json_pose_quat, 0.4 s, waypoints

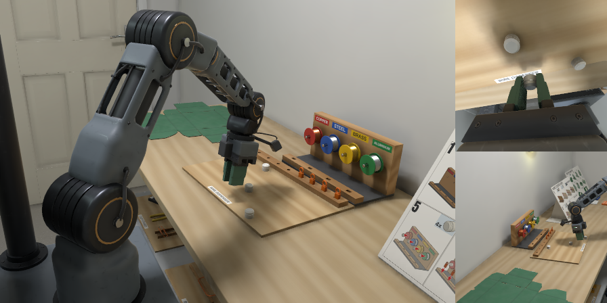R 428 220 862, -20 -10 -97, 7 -99 8, 21. Base. Camera -4 -639 1314, 40 84 -37, 90 -43 2
{"arm": {"position": [0.428, 0.220, 0.862], "rotation": [0.045, 0.993, 0.031, -0.104], "gripper": 0.021}, "base": [0.000, 0.000, 0.000]}

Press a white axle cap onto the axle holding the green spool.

{"arm": {"position": [0.490, 0.188, 0.888], "rotation": [0.134, 0.985, 0.026, 0.110], "gripper": 0.000}}
